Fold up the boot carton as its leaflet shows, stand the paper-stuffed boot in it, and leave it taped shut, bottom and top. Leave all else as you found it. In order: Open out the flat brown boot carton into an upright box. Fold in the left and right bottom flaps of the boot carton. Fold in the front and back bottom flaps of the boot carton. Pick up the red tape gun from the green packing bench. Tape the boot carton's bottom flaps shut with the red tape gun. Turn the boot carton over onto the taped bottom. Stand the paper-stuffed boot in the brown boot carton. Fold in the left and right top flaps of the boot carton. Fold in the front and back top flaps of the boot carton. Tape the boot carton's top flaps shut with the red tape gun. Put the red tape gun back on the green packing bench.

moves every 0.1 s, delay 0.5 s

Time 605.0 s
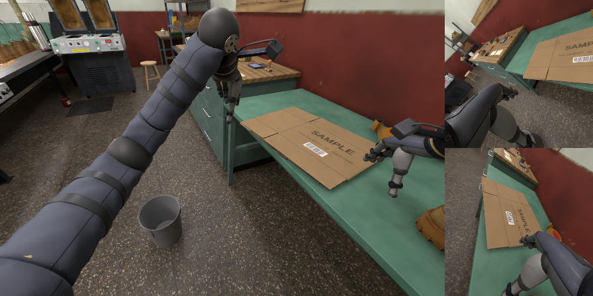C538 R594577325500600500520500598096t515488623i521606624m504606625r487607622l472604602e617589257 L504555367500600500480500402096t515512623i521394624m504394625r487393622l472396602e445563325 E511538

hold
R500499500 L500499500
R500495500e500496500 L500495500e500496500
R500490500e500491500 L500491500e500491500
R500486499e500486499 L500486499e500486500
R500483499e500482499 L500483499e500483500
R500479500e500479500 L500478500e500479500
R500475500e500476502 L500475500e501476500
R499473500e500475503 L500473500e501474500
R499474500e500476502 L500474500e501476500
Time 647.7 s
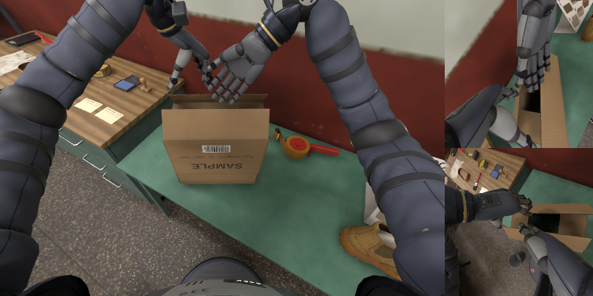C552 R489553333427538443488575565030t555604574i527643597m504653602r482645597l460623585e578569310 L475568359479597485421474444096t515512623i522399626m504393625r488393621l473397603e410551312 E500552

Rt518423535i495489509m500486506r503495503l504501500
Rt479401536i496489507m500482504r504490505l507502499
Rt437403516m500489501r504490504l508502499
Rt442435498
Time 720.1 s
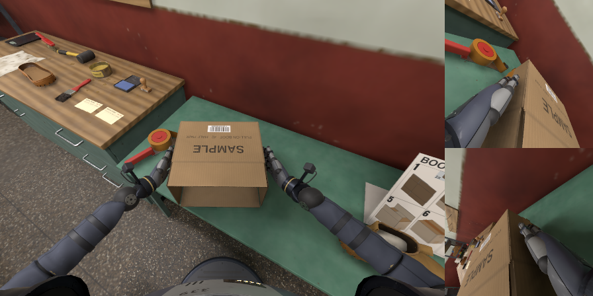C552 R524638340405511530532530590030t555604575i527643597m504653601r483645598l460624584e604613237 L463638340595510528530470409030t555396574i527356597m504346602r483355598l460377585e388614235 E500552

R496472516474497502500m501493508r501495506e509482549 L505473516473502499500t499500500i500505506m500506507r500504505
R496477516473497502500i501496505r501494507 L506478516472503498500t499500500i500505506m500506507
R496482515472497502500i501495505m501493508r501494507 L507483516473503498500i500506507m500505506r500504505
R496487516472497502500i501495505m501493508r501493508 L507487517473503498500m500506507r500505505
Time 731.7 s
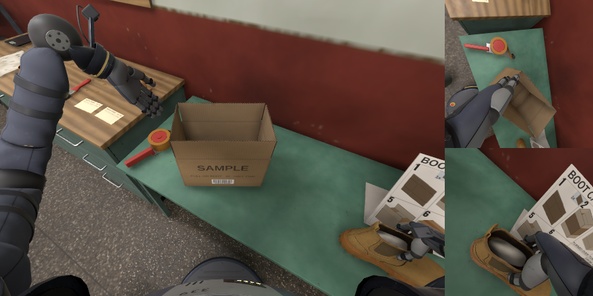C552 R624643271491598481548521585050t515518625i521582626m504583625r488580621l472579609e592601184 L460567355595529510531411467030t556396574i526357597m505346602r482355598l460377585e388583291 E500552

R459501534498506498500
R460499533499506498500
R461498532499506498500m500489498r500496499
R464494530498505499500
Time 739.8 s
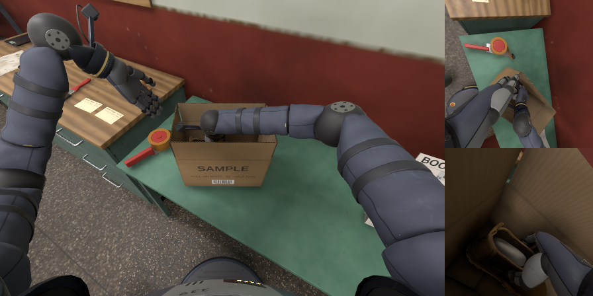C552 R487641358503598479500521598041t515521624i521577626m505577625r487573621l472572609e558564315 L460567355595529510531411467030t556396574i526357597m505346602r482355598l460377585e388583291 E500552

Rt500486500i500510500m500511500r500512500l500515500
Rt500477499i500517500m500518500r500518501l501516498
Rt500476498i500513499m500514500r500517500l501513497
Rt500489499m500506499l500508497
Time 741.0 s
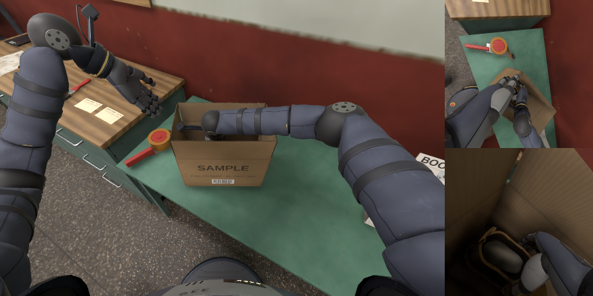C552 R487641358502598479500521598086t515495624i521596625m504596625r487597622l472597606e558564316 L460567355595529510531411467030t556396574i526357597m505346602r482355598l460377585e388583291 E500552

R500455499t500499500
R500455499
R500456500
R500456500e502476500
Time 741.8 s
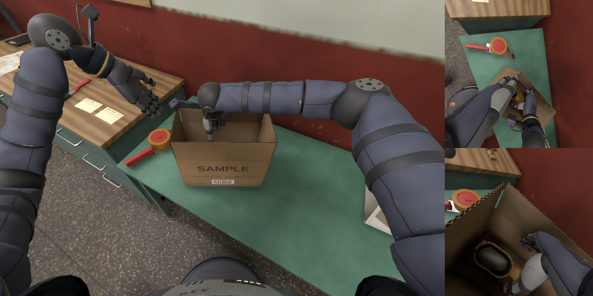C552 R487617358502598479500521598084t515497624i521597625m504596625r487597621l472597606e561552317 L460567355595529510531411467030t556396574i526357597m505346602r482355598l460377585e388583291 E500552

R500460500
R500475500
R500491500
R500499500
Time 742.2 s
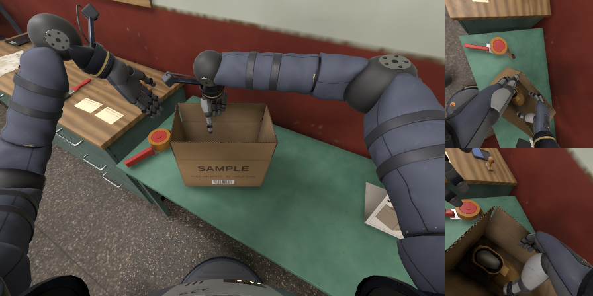C552 R487598358502598480500520598084t515497625i521597625m504596625r487597621l472597606e563542316 L460567355595529510531411467030t556396574i526357597m505346602r482355598l460377585e388583291 E500552

hold
hold
hold
Rt505503501i500503500m500501501
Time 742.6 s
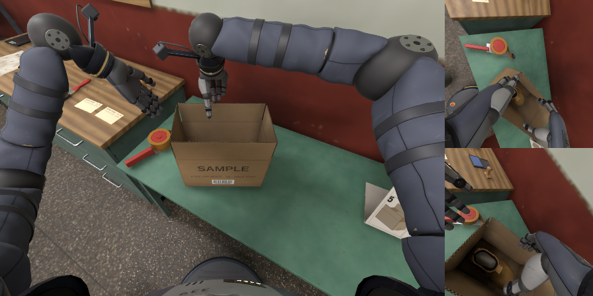C552 R487585358502598479500521598084t515497625i521597625m504596625r487597621l472597606e562534315 L460567355595529510531411467030t556396574i526357597m505346602r482355598l460377585e388583291 E500552

Rt533522500i501511497m500508500r500503500l500501500
Rt554549487i503532485m500522498r499516497l498505498
Rt551572467i505539476m500544487r498528491l493515491
Rt516580454m500545479r496535484l490521484
Rt486562460i502514488m500526486r497526485l491520482
Rt478534479i501507493m500510491r498514489l495512488
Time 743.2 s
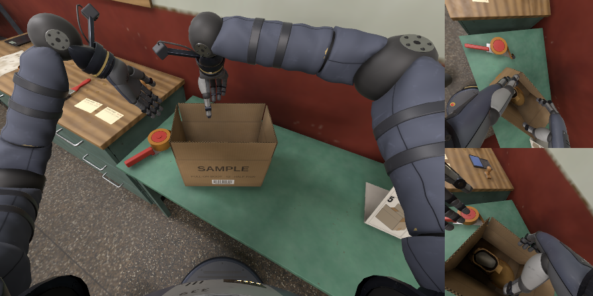C552 R487585358502598479500521598084t516498625i521597625m504596625r487597621l472597606e562534315 L460567355595529510531411467030t556396574i526357597m505346602r482355598l460377585e388583291 E500552

Rt489510495m500506494r499509491l497506494
Rt494503500r499507493l498503496
R505499500499503502500t497501500r499504496l499502497 L500501502505503502500
R514496499498509506500r500502499 L500503507513510506500
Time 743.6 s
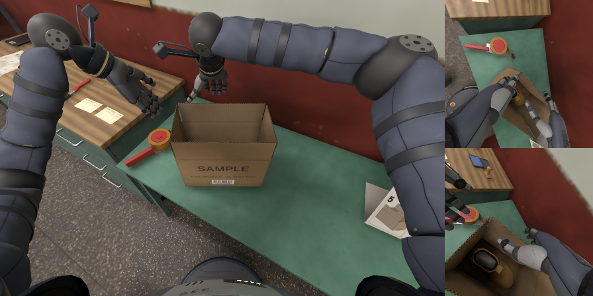C552 R487585358502598479500521598053t578570595i526636604m504640614r485626613l466610598e562534315 L460567355595529510531411467030t556396574i526357597m505346602r482355598l460377585e388583291 E500552

R521494499496514510500 L501505510519515509500
R525493499496516512500 L502505511521517511500
R525493499496515511500e530502493 L502506511522516511500
R523493498496514510500e528500492 L501505511521515509500
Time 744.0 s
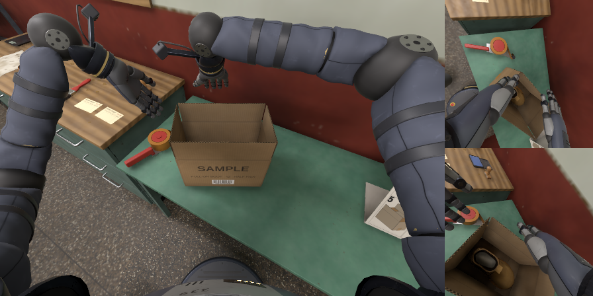C552 R487585358502598479500521598031t558602575i527643597m504653603r483643599l461621587e562534315 L460567355595529510531411467030t556396574i526357597m505346602r482355598l460377585e388583291 E500552

R523493498496514510500 L499505509520515509500
R524493497496514510500 L499505509520515510500
R525492497496514510500 L501506510520515510500
R525492497496515510500 L502506510520516509500
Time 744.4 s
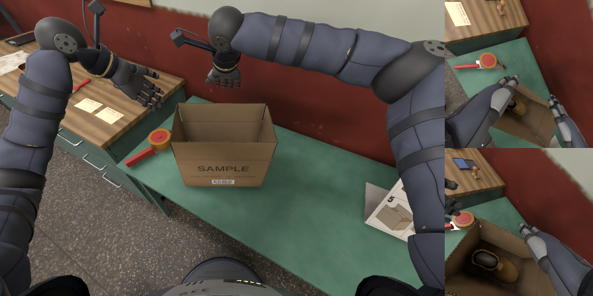C552 R494583358486596476514526596030t555604575i527643597m504653602r483645597l460623585e572536314 L460569358592539500531426441030t556396574i526357597m505346602r482355598l460377585e388583291 E500552

R524493498496515510500 L502505510521516509500
R523494497496514510500 L501505509521515510500
R522493497496514510500 L500505508521515510500
R522494497496515510500 L501506508521516510500
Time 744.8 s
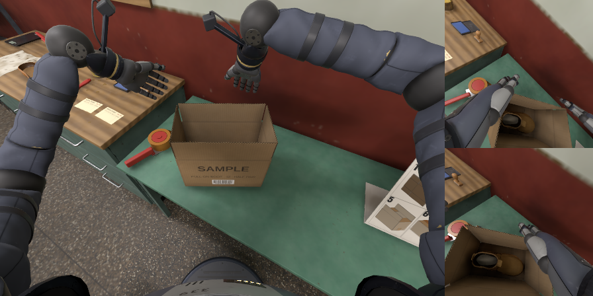C552 R503580357466591476529534589030t556604575i527643597m504653602r483645598l460623585e585537310 L460572362585553493523452415030t556396574i526357597m505346602r482355598l460377585e388583290 E500552

R522494498496515510500 L501506509520516510500
R521496499496514510500 L501506509520516509500
R518497499495514510500e518502485 L501506509521516509500
R517498499495515510500 L501506508521516510500
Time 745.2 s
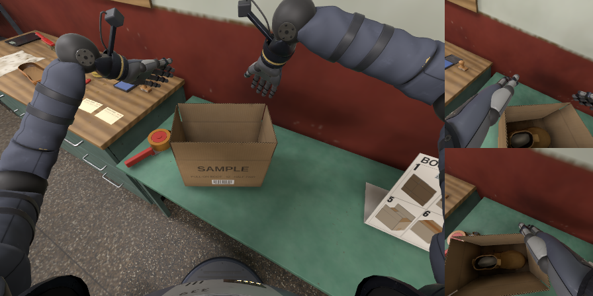C552 R513576356448583481542544579030t556604575i527643597m504653602r483645598l460623585e596540304 L460575367574567492506482402030t556396574i526357597m505346602r482355598l460377585e388585290 E500552

R515498500495514510500 L501506508521515510500
R513500500495513510500 L501506507520515509500
R512501501495513510500 L501506507520515509500
R510503502495514511500 L500506508521516510500
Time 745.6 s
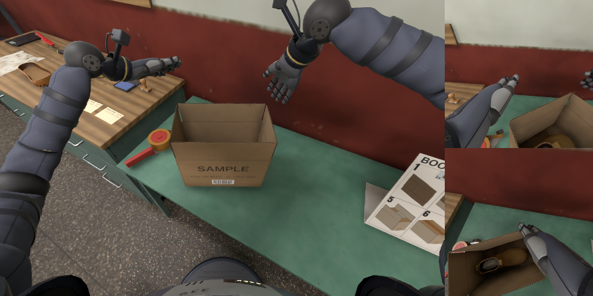C552 R521573355433573490551556566030t556604575i527643597m504653602r483645598l460623585e605543297 L460578371563578498482512402030t556396574i526357597m505346602r482355598l460377585e389586289 E500552

R507505503495515512500 L500507509522517510500
R504507504495514513500 L501507508521517510500
R502506503495510510500 L501506506516512508500
L500503503508506504500
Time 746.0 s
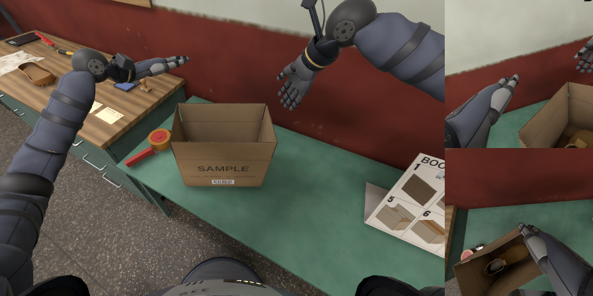C552 R528572356421562500554568550030t556604575i527643597m504654602r483645598l460623585e612544292 L460581375552585510457536417030t556396574i526357597m505346602r482355598l460377585e390587289 E500552

R500500500500501501500
hold
hold
Lt503502501i500501502
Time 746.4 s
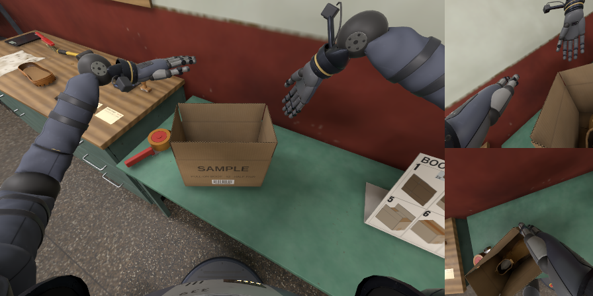C552 R530574357413548514549580534030t556604575i527643597m504654602r483645598l460623585e616548287 L460584379544586525434550444030t556396574i526357597m505346602r482355598l460377585e393589290 E500552

Lt518519511i499509510m500505504r501502502l500501500
Lt521547530i497521519m499521516r502511510l501503503
Lt500575543i496530522m499534519r504522517l504505506
Lt457589540i496528517m500537516r504527518l509512513
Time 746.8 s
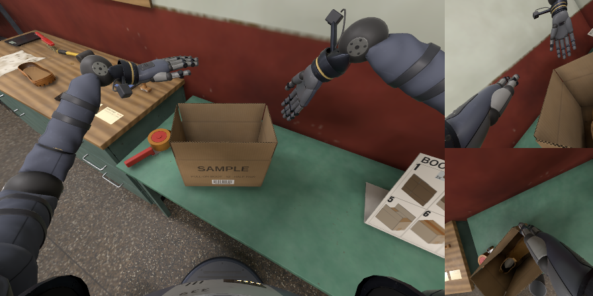C552 R531574358412544517547583530030t556604575i527643597m504654602r483645598l460623585e616549286 L460585380542586529429551451030t556396574i526357597m505346602r482355598l460377585e393589291 E500552

Lt445571521m500523508r503519511l509513512
Lt459540505m500513503r502516507l506509508
Lt482519497r501510503
Lt491508498l502504503
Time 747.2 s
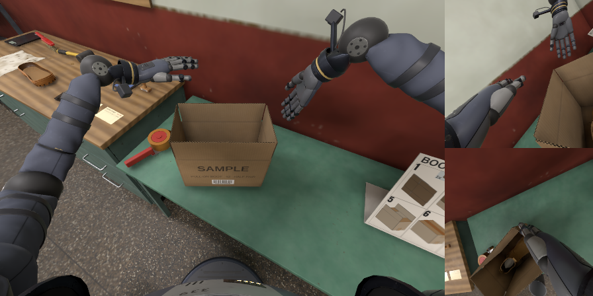C552 R531574358412544517547583530030t556604575i527643597m504654602r483645598l460623585e616549286 L460585380542586529429551451039t572414586i525366607m504354609r483359601l461378586e393589291 E500552

Lt493503499
R500500500 L500500500
R497508500 L501510500
R494520500500501500500 L503524501
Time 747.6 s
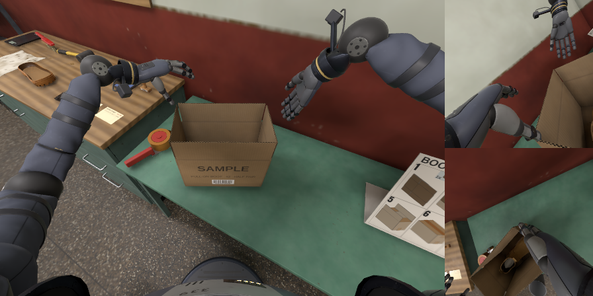C552 R531574358412544517547583530030t556604575i527643597m504654602r483645598l460623585e616549286 L460585380542586529429551451096t526505625i521393624m504390625r487387620l470391599e393589291 E500552

R490526500 L505532501
R487524500 L506531501
R479517500 L512521500
R471509500e484500517 L519509499
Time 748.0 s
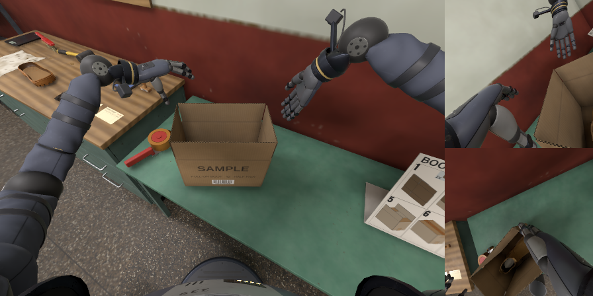C552 R531574358412544517547583530030t556604575i527643597m504654602r483645598l460623585e616549286 L460585380542586529429551451096t516512623i521394624m504393625r488393621l472395602e393589291 E500552

R468508499e481499519 L524504499
R468512500r500497503e481503518 L527505500
R471520500r499497503 L528509500
R476528500r499497502 L525513500t506496502
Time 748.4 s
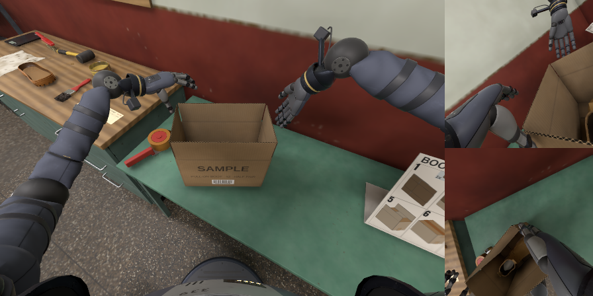C552 R527584358412544517547583530030t556604575i527643597m504654602r483645598l460623585e615553288 L462596380542586529429551451096t515512623i521394624m504393625r488393621l472395602e395594288 E500552

R483533500r498499500 L521516500500500499500t508494503
R489535500m499498502 L518517499t509493503
R496537500r499501500 L515519499t510493503
R502538500 L512521499t511493503
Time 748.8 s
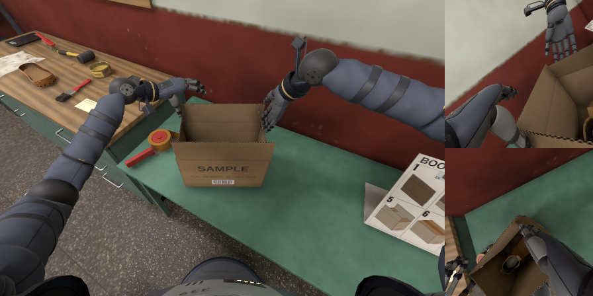C552 R514588358413545518549582530031t556604575i527643597m505655600r483647596l460623585e608553295 L471600380542586529429551451096t510516621i521394624m504393625r488393621l472395602e399597290 E500552

R510535500m497498502r501500501e505513493 L509521500
R518530500m497500500r500501499 L506520500t507495502
R524522500r500501499 L504514500t504497501
R527516500r499502497
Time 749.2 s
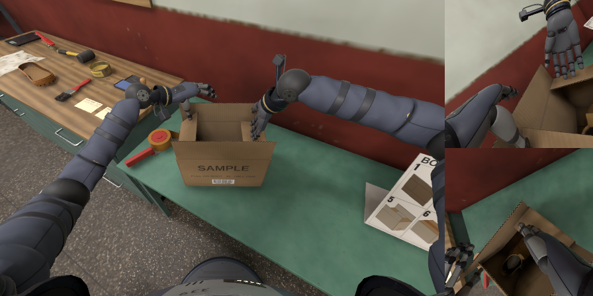C552 R507599358413546518549582530030t556604575i527643597m507655601r482644597l460623585e603559299 L479605380542586529429551452096t510515622i521394624m504393625r488393621l472395602e404599291 E500552

R521509501m499502497 Lt499500500i500502501
R512505501m499504496r499503496 L501505500
Rm499504495r500502497 Lt496503499
Rm499505494 Lt495504499i501504502
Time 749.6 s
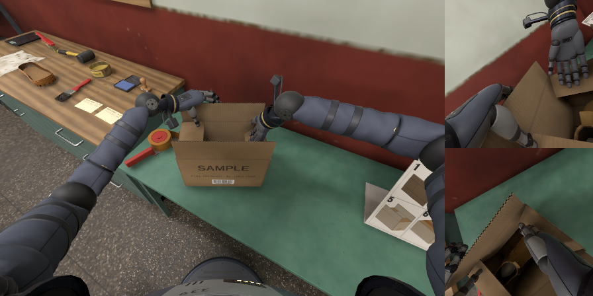C552 R509613358412545517548582530028t556604575i527643597m504651604r483644599l460623585e605564296 L483612380542586529429551452096t519510624i521393624m504393625r488393621l472395602e407602289 E500552

Lt494505498
Rm499506493 Lt494505498
Rm499507492r500502497 Lt494505498
Lt495505498
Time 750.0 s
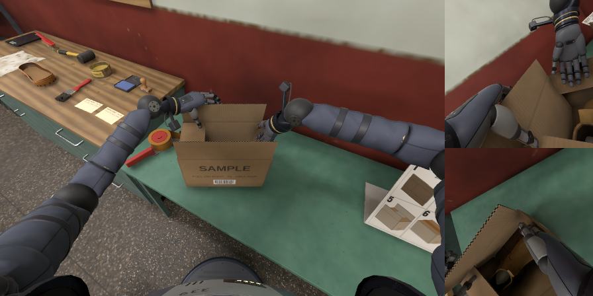C552 R516617358412544517547583531027t556604575i527643597m504649607r482644599l460623585e608566293 L484613380543586529429552451096t521507625i521392623m504393625r488393621l472395602e407603290 E500552

Rm499507491
hold
hold
Rm498505493
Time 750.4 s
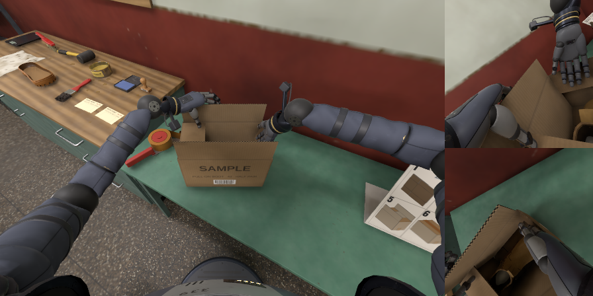C552 R516617358412544517547583531028t556604575i527643597m504650606r483643600l460623585e609566293 L484613380543586529430552451096t517510624i521395624m504393625r488393621l472395602e408603290 E500552

Lt498503499i500501500
hold
Li500501500
Rm499504495 Lt498504498i500502500
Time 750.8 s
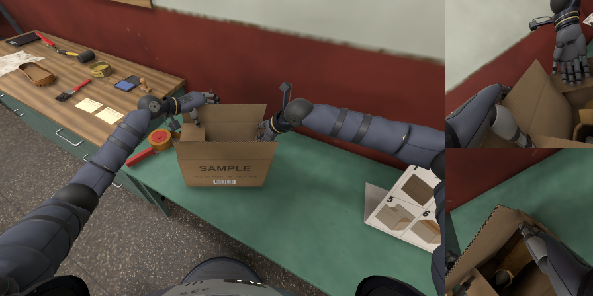C552 R516617358412544517547583531029t556604575i527643597m504653602r483642601l460623585e609566293 L484613380543586529430552451096t515512623i521395624m504393625r488393621l472395602e408603289 E500552

Li500504501
hold
Rm499503496 Lt499503499i500504501
R506502501 Li500504501
